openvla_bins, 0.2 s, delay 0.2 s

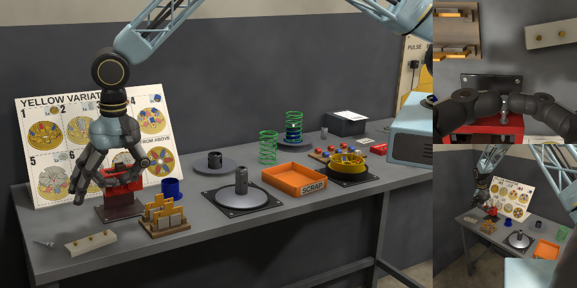R -233 96 1113, -2 93 36, -89 15 -43, 4, tips 0 -15 156, 30 98 175, 0 12 159, -30 98 175. Camera 568, 0 -94 -33

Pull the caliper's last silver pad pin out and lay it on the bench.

128 135 119 127 127 129 0 128 128 128 128 128 128 128 128 128 128 128 128
